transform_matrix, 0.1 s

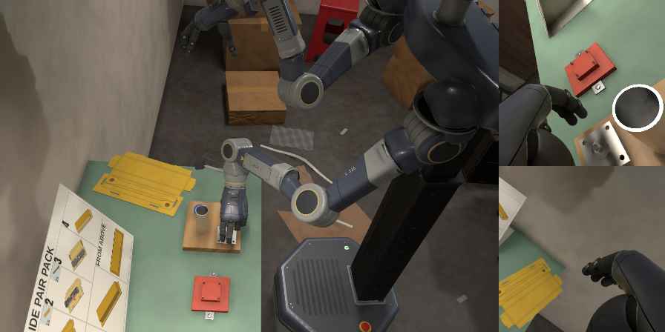R 542 -117 519, 0 0 -100, 100 0 0, 96, tips 15 -12 123, 21 106 124, 4 106 125, -13 107 122, -28 104 102. L 492 111 76, 0 0 -100, -9 -100 0, 68, tips 15 -5 124, 24 -89 125, 6 -89 125, -10 -40 66, -22 -39 60. Base. Camera 546 842 1173, -9 -66 -75, -100 6 7
right matrix: 0.000 1.000 -0.002 0.542 1.000 0.000 -0.001 -0.117 -0.001 -0.002 -1.000 0.519; gripper: 0.096; thumb: 0.015 -0.012 0.123; index: 0.021 0.106 0.124; middle: 0.004 0.106 0.125; ring: -0.013 0.107 0.122; little: -0.028 0.104 0.102
left matrix: 0.996 -0.088 -0.001 0.492 -0.088 -0.996 0.000 0.111 -0.001 0.000 -1.000 0.076; gripper: 0.068; thumb: 0.015 -0.005 0.124; index: 0.024 -0.089 0.125; middle: 0.006 -0.089 0.125; ring: -0.010 -0.040 0.066; little: -0.022 -0.039 0.060
base: 0.000 0.000 0.000

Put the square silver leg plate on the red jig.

left matrix: 0.996 -0.088 -0.002 0.491 -0.088 -0.996 0.000 0.113 -0.002 0.000 -1.000 0.070; index: 0.024 -0.088 0.125; middle: 0.006 -0.088 0.125; ring: -0.010 -0.040 0.065; little: -0.021 -0.039 0.060
